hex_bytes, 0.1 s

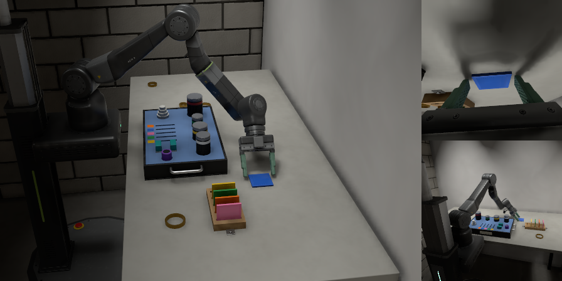R 151 885 1374, 7 78 -62, 99 1 12, 82. Base. Camera 903, 0 49 87, 100 1 0

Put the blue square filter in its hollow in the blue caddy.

8078067F97F37E181140B800800800
